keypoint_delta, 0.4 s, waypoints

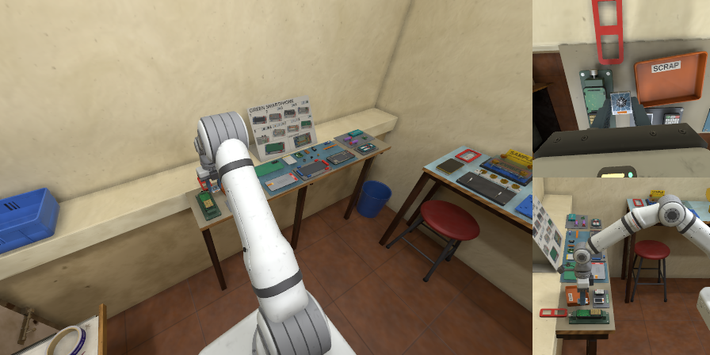R -233 648 684, 0 100 -1, 84 0 55, 35. Camera 712, 0 65 76, 100 0 0

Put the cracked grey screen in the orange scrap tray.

R560514542507500503492500501
